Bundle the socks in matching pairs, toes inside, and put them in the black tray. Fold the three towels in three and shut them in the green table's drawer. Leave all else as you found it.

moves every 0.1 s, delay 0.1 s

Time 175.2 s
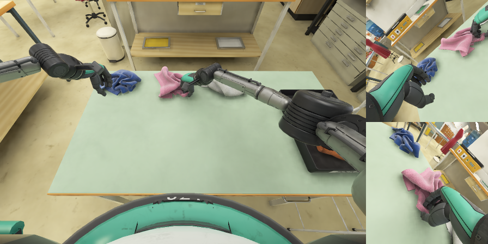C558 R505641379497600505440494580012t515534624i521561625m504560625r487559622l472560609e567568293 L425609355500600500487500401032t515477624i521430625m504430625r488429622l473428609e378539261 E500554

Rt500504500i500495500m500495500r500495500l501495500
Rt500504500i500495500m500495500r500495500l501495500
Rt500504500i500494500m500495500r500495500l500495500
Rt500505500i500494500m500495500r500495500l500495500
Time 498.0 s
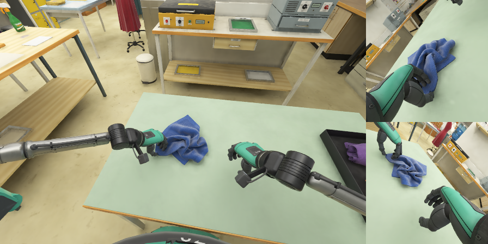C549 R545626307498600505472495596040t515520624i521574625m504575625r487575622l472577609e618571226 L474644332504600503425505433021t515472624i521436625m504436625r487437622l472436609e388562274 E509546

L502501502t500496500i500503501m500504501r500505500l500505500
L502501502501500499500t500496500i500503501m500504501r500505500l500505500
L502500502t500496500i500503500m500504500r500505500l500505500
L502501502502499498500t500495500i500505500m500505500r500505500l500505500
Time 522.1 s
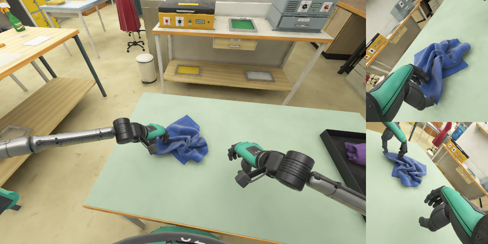C549 R545626307498600505472495596040t515520624i521574625m504575625r487575622l472577609e618571226 L475641336501600501437502422044t515483624i521423625m504424625r487423621l472421609e390563277 E509546

L500509500
L500506500
L500504500
Lt500500501
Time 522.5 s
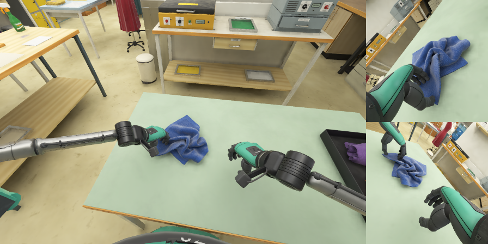C549 R545626307498600505472495596040t515520624i521574625m504575625r487575622l472577609e618571226 L475644336502600502437502422044t515483624i521424625m504424625r487423621l472421609e391564277 E509546

hold
Lt501500501m499499501
Li501500500
Lt501497500i501503500m500502500r500503500l500504500
L500503500t501494500i500505500m500505500r500505500l500506500
L501503501m500505500l500506500
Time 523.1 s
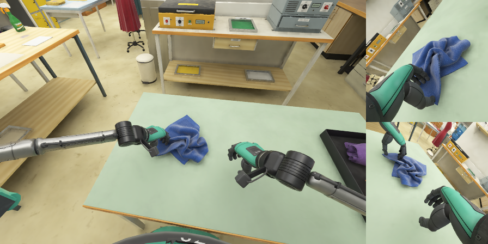C549 R545626307498600505472495596040t515520624i521574625m504575625r487575622l472577609e618571226 L475643336502600502437502422041t515482625i521426625m504426625r487426621l472425609e391564277 E509546

L501502502t500494500i500505500m500505500r500505500l500506500
L501503503t500495500i500505500m500505500r500505500l500505500
L502503503t500494500i500505500m500505500l500505500
L502502502501500500500t500494500i500505500m500505500r500505500l500505500
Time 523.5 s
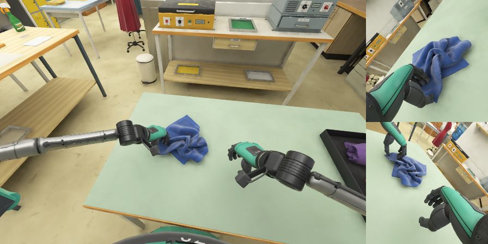C549 R545626307498600505472495596040t515520624i521574625m504575625r487575622l472577609e618571226 L476643338501600502437502422030t514477625i521432625m504433625r487432621l472432609e392565278 E509546

L501503502t501494499i500505500m500505500r500504500l500505500
L501503502t501493499i500505500m500505500r500504500l500505500
L501503502500500499500i500505500m500505500r500505500l500505500
L501502502i500505500m500505500l500505500
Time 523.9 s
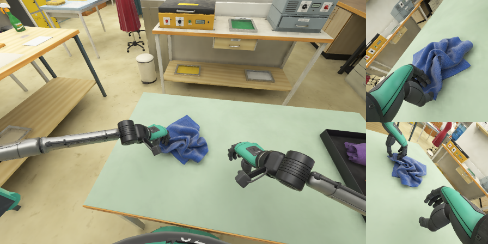C549 R545626307498600505472495596040t515520624i521574625m504575625r487575622l472577609e618571226 L477644339502600503437503422017t515470624i521438625m504439625r487437621l472438609e392565278 E509546

L501502502501500499500t500497500i500505500m500505500r500505500l500505500
L501502502t500497500i500506500m500505500r500505500l501505500
L501503502501499499500t500496500i500506500m500505500r500505500l501505500
L502503503501499499500t500495500i500506500m500505500r500505500l500505500
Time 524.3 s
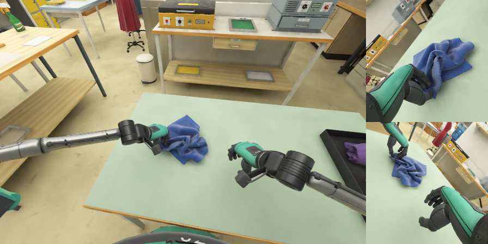C549 R545626307498600505472495596040t515520624i521574625m504575625r487575622l472577609e618571226 L478643340503600504437505422009t515468624i521444626m504444626r487443621l473444609e392566278 E509546

L501503502502500499500t500495500i500506500m500506500r500505500l500505500
L501503502502500498500t500498500i500506499m500506500r500505500l500505500
Lt500499499i500506498m500507499r500505500
Lt501488497i499506498m501504498r500506500
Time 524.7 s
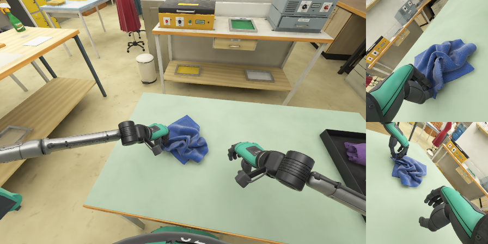C549 R545626307498600505472495596040t515520624i521574625m504575625r487575622l472577609e618571227 L479643340505600507438509422005t515469625i521450626m503449627r487449622l472450609e392566278 E509546

L500504500500500500500t502472490i498513494m501507495
Lt504459481i498520490m501510493
Lt505458478i498522488m501511493
Li499523488
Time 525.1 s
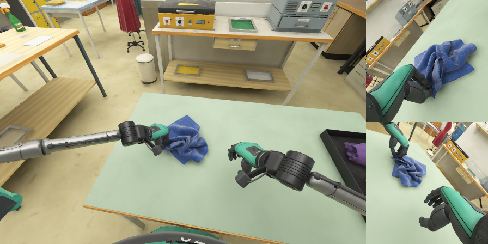C549 R545626307498600505472495596040t515520624i521574625m504575625r487575622l472577609e618571227 L479643340505600507438509422000t515463624i520449626m503450625r487453622l472451609e392566278 E509546

Lm502511494
Lt506472484i497519490
Li497519490
hold
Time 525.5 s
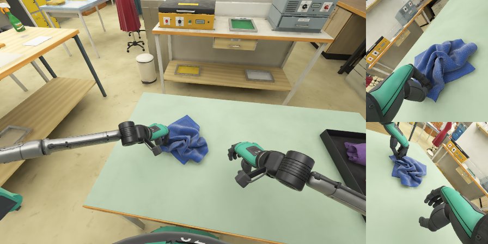C549 R545626307498600505472495596040t515520624i521574625m504575625r487575622l472577609e618571226 L479644340505600507438509422000t515453621i522451625m507452624r487453622l472451609e393566278 E509546

Lt505472483
R499500500500499500500 L500501500t505473484r500499500
R496501501500498500500 L500499500t503486492i498509496m498501498r499492501l498493501
R492502501499497499500 L500495499t500510501i499491500m497485501r499479502l498484502
R488503501499495499500 L499490499t500526503i500481500m498475502r498472502l500477500
R486503501499494499500 L498485500500501500500t500528504i499479500m499479502r500481500
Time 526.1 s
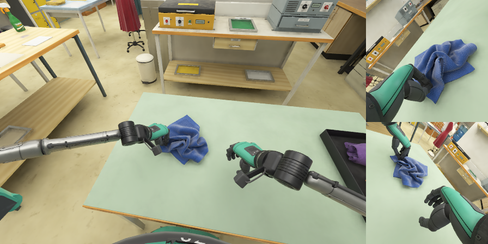C549 R543627307499600504468496595040t515520624i521574625m504575625r487575622l472577609e616573228 L479642340505600507438509422000t515456620i522446625m505446624r486440623l470440611e392565277 E509546

R484504502499494500500 L496485499499503501500i499483500m499486501r502491498l501492499
R483505502498493500500 L495486498498504502500r502498498l501494499
R482505502498493499500 L492487496497506503500t500502500i500497500
R482504502499493499500 L489487493496508503500
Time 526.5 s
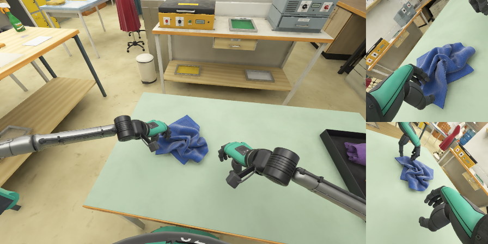C549 R536629308499600502459498591040t515520624i521574625m504575625r487575622l472577609e613577233 L477636339504600505434506425040t515481624i521426625m504426626r488426622l472426609e389561277 E509546

R481504501499492499500 L486490489496510503500
R482504502499492499500 L485493485496510504500
R483504502498493500500 L484498483496510504500
R486504502498494500500 L484501481496509503500
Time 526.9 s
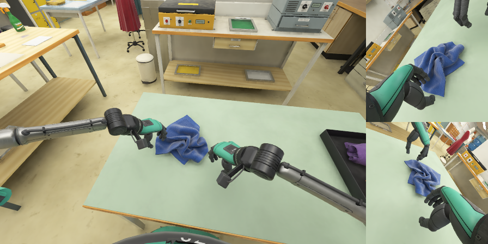C549 R528631309501600500450500586040t515520624i521574625m504575625r487575622l472577609e609581237 L471633334499600500424499435040t515481624i521426626m504426626r488425622l472424609e386555275 E509546

R488503501499495500500 L486503483498507502500
R491502500500497500500 L489504486499505502500
R495501500500498500500 L494503491499503501500
hold
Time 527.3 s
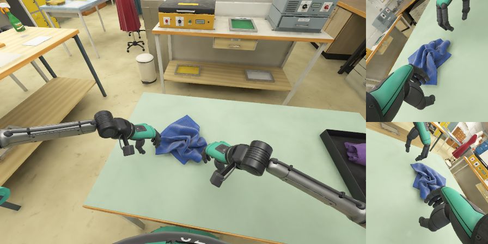C549 R524632309501600499445502583040t515520624i521574625m504575625r487575622l472577609e606583240 L465634328495600497419494442040t515481624i521426626m504426626r488425622l472424609e383553271 E509546

R500500501500500500500
hold
R497500501500501500500 L501500501
R485501503499504499500e487508511 L503502501e503499505
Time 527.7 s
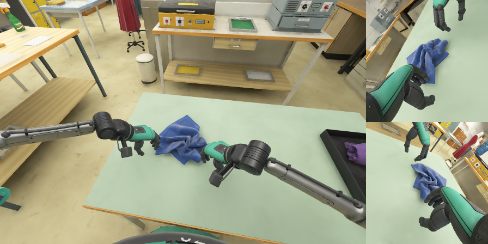C549 R524632309501600498444502583040t515520624i521574625m504575625r487575622l472577609e606583240 L465634327495600497418494443040t515481624i521426626m504426626r488425622l472424609e383553272 E509546

R472502506498507499500 L504504501499500501500
R465504509498509498500 L505506502
R465507509498510498500 L506507501
R467511507498510499500 L506506501500500501500
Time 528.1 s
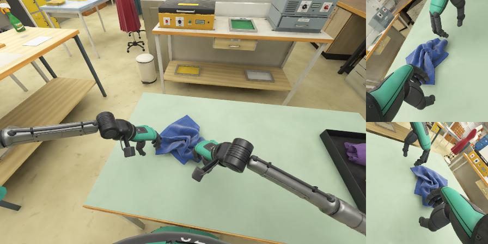C549 R512634312503600495453505588040t515520624i521574625m504575625r487575622l472577609e593591248 L467636328494600496418493443040t515481624i521426626m504426626r488425622l472424609e385554274 E509546

R471515506498508499500 L505506501
R481517505499505499500 L504509501
R492516504 L503512501
R498513504 L503512501
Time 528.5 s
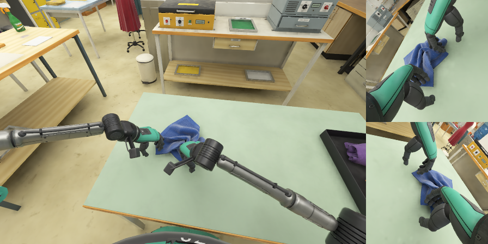C549 R503639314503600492462508592040t515520624i521574625m504575625r487575622l472577609e584595251 L469639328493600496418492443040t515481624i521426626m504426626r488425622l472424609e386556276 E509546

R500509503 L502509501
R500507502 L501506501
R501505500 L500505500
R504504497500498500500 L498503500m500499500
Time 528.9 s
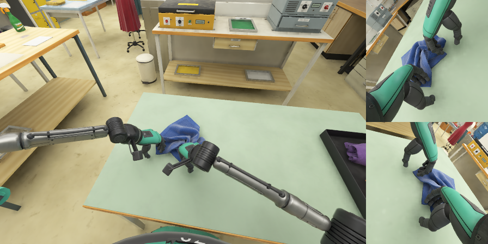C549 R502643316503600493462508592039t515520624i521574625m504573625r487574622l472577609e582595251 L470643329494600496418493443040t515481624i521426625m504427625r488425622l472424609e388558277 E509546

R507504495499497500500r501501500 L496503499499501500500
R510503494499496500500r501501500 L494503498499502501500i500499500
R513503492499495500500i500500501m500501501 L493503498499502501500
R515503491499494500500r500501500 L492503497499502501500
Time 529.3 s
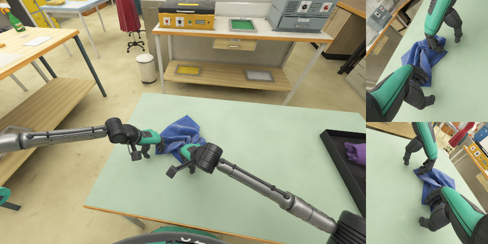C549 R505643314503600494458507590040t515520624i521574625m504574625r488575622l472577609e587594249 L468643329494600496417493444041t515481624i521425625m504426625r488425622l472424609e387557276 E509546

R516503491498493500500 L491503496499503501500
R517504491498493500500e520490495 L491503495500503501500
R518504491498493499500 L492503495500503501500i500501500m500499501
R518504492499493499500i500499499m500499500 L494503494499504501500
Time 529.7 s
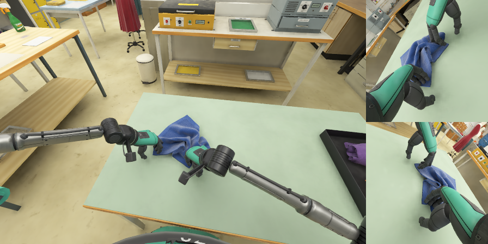C549 R511643311503600495449506586041t515520624i521575626m504575625r488576622l472577609e595590247 L466643328494600497415493447041t515481624i521425625m504426625r488425622l472424609e385556275 E509546

R518504492498494500500 L494502493499504501500
R519504493498494500500r500499500 L494503492499503501500i500501500
R519503493498494499500m499499501 L495503492499503500500
R519503493498494499500 L496503491499503500500i500501500
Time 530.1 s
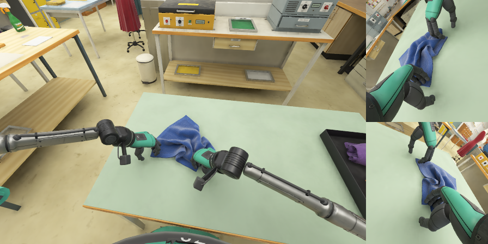C549 R518643308504600495441506581040t515520624i521574625m504575625r488575622l472577609e601586243 L464643325494600497413493451041t515481624i521425625m504425625r488425622l472424609e384554273 E509546

R519503493498494499500 L496503491499503501500m501500500
R519503493499494500500 L496503491499503501500
R519504494499494500500 L497503491499503501500
R519504494498494499500 L497502491499503501500m500500501
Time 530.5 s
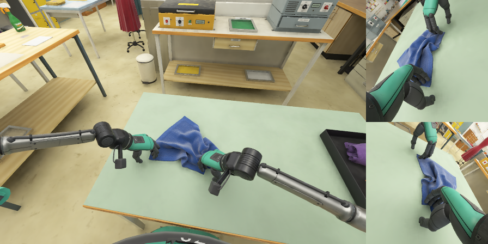C549 R525643306504600496434506575040t515520624i521574625m504574625r488575622l472577609e607582240 L463643322494600498411493455040t515481624i521426625m505426625r488425622l472424609e383553271 E509546

R519503494498494499500 L497502491499503501500
R518503495498494499500 L497503492
R516503496499495500500 L498503493499502501500
R513504497499496500500r499500500 L499503494
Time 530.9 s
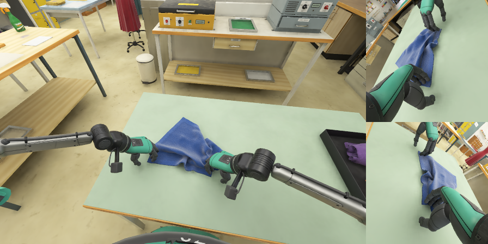C549 R531643304505600496428507569040t515520624i521574625m504574625r488575622l472577609e612577238 L462643319493600498409493458040t515481624i521426625m504426625r488425622l472424609e382553270 E509546

R511504497498497499500i501500501 L499503495499502500500
L499503496m499499500
hold
hold
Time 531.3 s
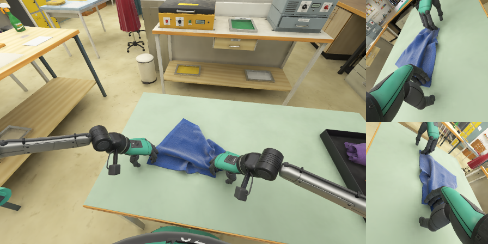C549 R534643304505600496426507567040t515520624i522575626m504574625r487575621l472577609e613575237 L462643318494600498409493460040t515481624i521426625m504426625r488425622l472424609e381553269 E509546

Rr501500500 Lm500499501
Lt500501500i500498500m500498501r500499500l500499500
R502502498t500497500i500503499m500503500r501504500l500503500 L499500499t500503500i500496500m500495501r500497500l500497500
R502498498m501504500 L499497499i500495500m501494501
R501493499i499503499r500504500 L500492500499500501500i500495500
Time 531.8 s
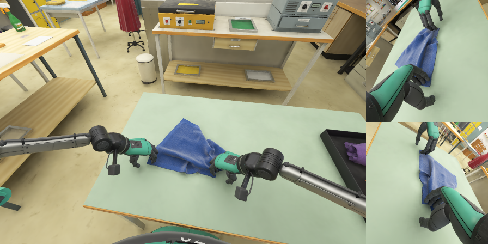C549 R535643303506600495426508567044t515518624i522577625m504577625r488577621l472579610e613575237 L461643318493600497409493460045t515483624i521423625m504423625r488423622l472421609e381552269 E509546

R499487500m500502500r500503500 L502487501m501496500
R493486503501498501500i499500500r500501500 L506488503500499499500i500501500m500500499
R485491506502494503500m499500500r500499500 L511492506501498497500m500502499
R480496509502491504500m500499500 L514497508502498496500
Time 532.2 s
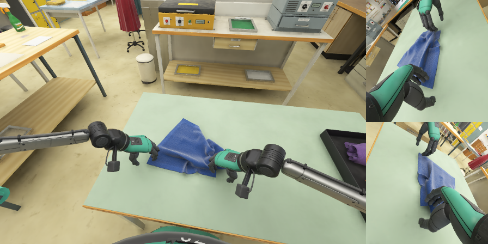C549 R532638304504600496423506564046t515517624i521578625m504578625r488579621l472580609e613575239 L464639319495600498409494459047t515484624i521422625m504421625r488423622l472421609e381552269 E509546

R479498510502490504500 L515498509502498496500
R479498510503491504500 L515498509502498496500
R479498510503491504500i501500500 L515498509502498496500
R484498507503493503500 L511498506502498497500
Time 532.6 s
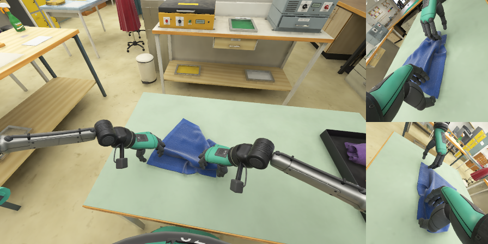C549 R523637309499600500415499553046t515517624i521578625m504577625r488578621l472580609e609578244 L470638322501600500410501456047t515484624i521423625m504422625r488423622l472421609e383554272 E509546

R492499503 L506499502
hold
R500500500
hold
L500502500500502499500
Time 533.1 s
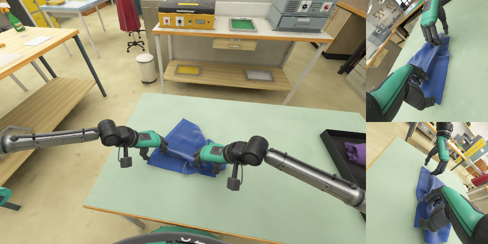C549 R520637310498600502414497551046t515517624i521577625m504577625r488578621l472580609e608578245 L472637323502600501411502455047t515484624i521423625m504422625r488423622l472421609e384555273 E509546

L501505500500506499500
L502508500500508499500
L502508500501509499500e504500507
Re502497502 L502508499501507499500
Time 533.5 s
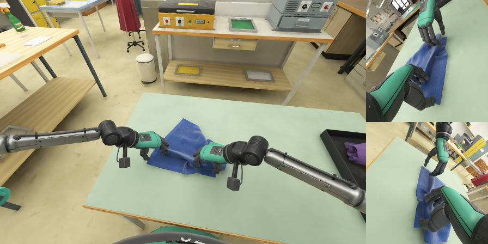C549 R520637310498600502414497551046t515517624i521577625m504577625r488578621l472580609e608578245 L472640323503600501407503463047t515484624i521423625m504422625r488423622l472421609e385555274 E509546

L501508500500503500500
L500508500
L500506500
L500504499
